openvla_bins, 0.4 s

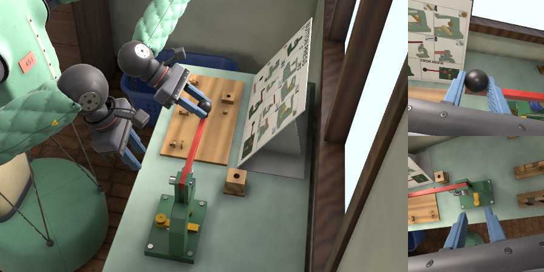R -138 42 1046, 36 60 72, -14 79 -59, 31. L -1 -72 1294, 80 56 23, -29 69 -67, 36. Base. Camera 1122, 3 -69 -72

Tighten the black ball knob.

128 127 128 128 128 128 71 126 126 129 127 149 149 60 128 128 128
